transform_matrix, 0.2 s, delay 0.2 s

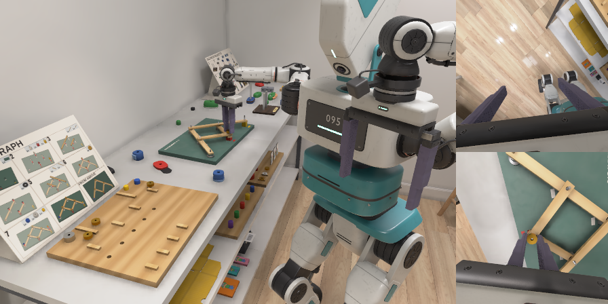R 38 -654 848, -1 0 -100, 18 -98 -1, 24. L 349 268 1107, 0 0 -100, 0 -100 0, 128. Base. Camera 887 571 1442, -51 -74 -43, -82 57 -2
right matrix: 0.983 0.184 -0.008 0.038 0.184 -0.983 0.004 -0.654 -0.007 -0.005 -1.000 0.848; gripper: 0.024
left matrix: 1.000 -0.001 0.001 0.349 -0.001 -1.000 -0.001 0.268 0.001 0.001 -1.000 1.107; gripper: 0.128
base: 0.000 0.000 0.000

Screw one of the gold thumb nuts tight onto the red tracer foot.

right matrix: 0.761 -0.648 -0.003 0.038 -0.648 -0.761 0.005 -0.654 -0.005 -0.002 -1.000 0.848; gripper: 0.000
